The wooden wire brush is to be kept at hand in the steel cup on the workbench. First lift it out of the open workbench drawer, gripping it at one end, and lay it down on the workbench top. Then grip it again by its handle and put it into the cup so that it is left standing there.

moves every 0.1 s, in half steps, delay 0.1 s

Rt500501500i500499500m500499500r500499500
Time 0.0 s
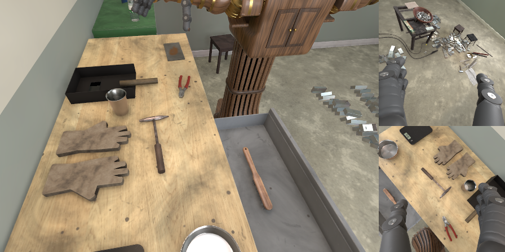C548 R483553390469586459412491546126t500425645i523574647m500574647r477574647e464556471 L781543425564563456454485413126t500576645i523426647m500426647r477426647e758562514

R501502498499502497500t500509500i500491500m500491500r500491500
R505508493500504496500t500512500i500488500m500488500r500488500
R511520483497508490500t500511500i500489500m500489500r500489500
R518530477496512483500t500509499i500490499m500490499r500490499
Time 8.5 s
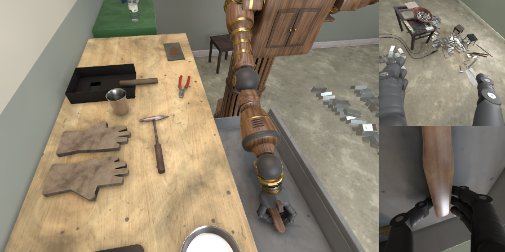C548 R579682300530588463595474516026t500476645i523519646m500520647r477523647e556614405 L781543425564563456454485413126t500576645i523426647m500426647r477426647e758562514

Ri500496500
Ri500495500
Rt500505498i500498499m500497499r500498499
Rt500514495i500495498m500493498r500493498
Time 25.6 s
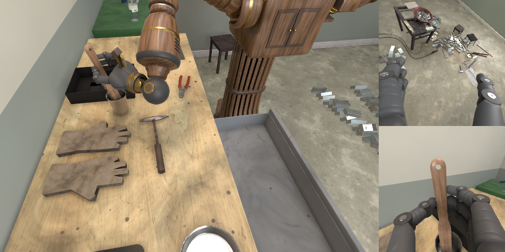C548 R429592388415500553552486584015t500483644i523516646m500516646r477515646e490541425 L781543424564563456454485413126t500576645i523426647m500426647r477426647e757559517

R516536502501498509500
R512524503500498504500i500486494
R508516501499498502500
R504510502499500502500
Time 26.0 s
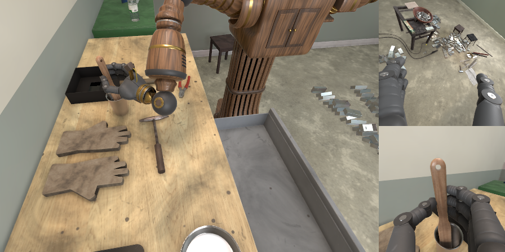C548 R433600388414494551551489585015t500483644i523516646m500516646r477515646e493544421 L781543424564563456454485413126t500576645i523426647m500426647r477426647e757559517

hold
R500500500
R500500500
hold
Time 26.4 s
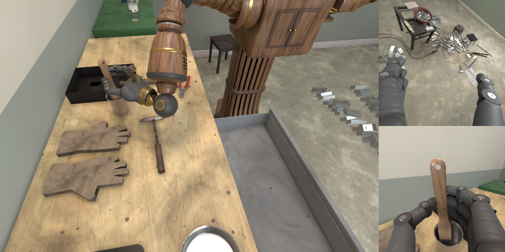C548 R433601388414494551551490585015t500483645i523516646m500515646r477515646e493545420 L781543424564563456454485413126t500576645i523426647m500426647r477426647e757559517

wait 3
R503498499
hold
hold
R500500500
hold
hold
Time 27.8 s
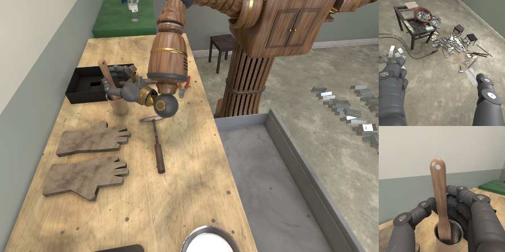C548 R433601388414494551551490585018t500481645i523517647m500516647r477516647e494545419 L781543424564563456454485413126t500576645i523426647m500426647r477426647e757559517

Rt500492500i500508500m500508500r500509500
hold
Rm500506500
hold
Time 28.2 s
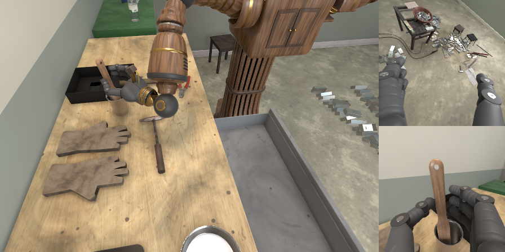C548 R433601388414494551551490585030t500476645i523523647m500523647r477523647e494545419 L781543424564563456454485413126t500576645i523426647m500426647r477426647e757559517

hold
R503498499t500493500i500507500m500507500r500507500
R505498498t500492500i500508500m500508500r500508500
R510498496
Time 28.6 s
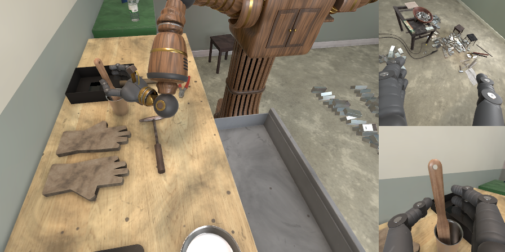C548 R434601388414494551551490585037t500472645i523526647m500527647r477527647e494545419 L781543424564563456454485413126t500576645i523426647m500426647r477426647e757559517

R516496493i500504500 L501498503
R527492487
R537490478 L499500497
R549490470
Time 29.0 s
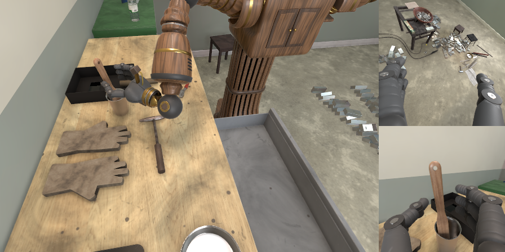C548 R437601386414494551551490585050t500466645i523533647m500533647r477533647e497544417 L781543425564563456454485413126t500576645i523426647m500426647r477426647e756556519

R561488462
R565486462t500499500
R560486468
R547490476500498500500
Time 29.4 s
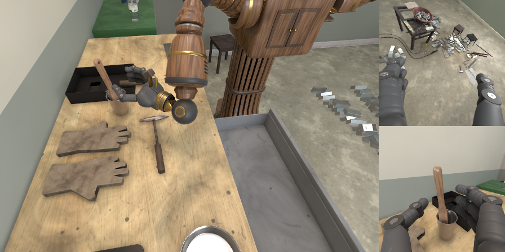C548 R450598378414494551551490585051t500465645i523533647m500533647r477533647e508542410 L781543424564563456454485413126t500576645i523426647m500426647r477426647e757557518

R529494482
R515498491
hold
R500498500
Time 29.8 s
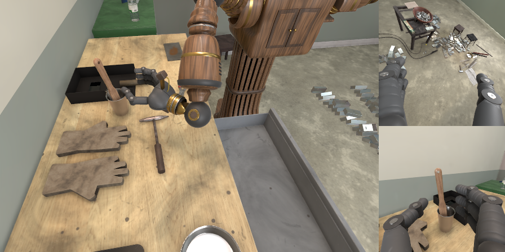C548 R457597374414493550550490586051t500465645i523533647m500533647r477533647e514541407 L781543424564563456454485413126t500576645i523426647m500426647r477426647e757560516

hold
hold
hold
hold
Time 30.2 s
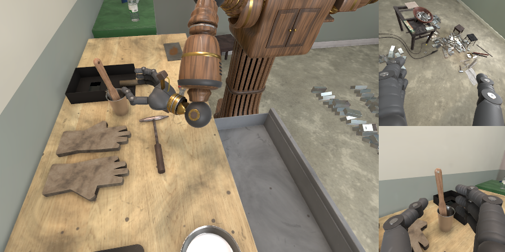C548 R457596374414494550550490586051t500465645i523533647m500533647r477533647e514541407 L781543425564563456454485413126t500576645i523426647m500426647r477426647e757560516

hold
R499500502
hold
L499498502
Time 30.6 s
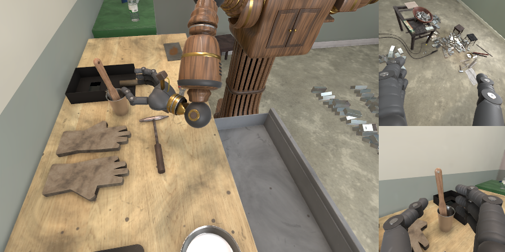C548 R457597374414493550551490586051t500465645i523533647m500533647r477533647e514541407 L781543424564563456454485413126t500576645i523426647m500426647r477426647e757560516

R499498502
R501500498
L500500500
hold
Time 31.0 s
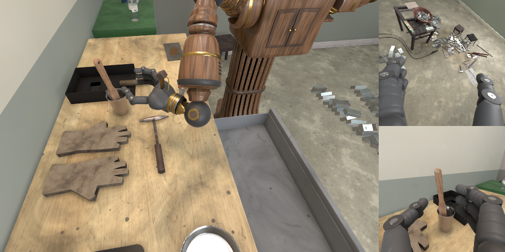C548 R457597374414494550550490586051t500465645i523533647m500533647r477533647e514541407 L781543424564563456454485413126t500576645i523426647m500426647r477426647e757558517

hold
R499498502
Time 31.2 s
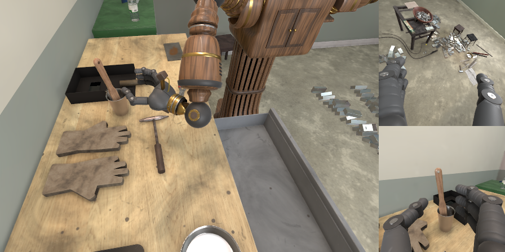C548 R457597374414494550550490586051t500465645i523533647m500533647r477533647e514541407 L781543424564563456454485413126t500576645i523426647m500426647r477426647e757559516

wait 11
L499498502
hold
L498498499
L498500495
done
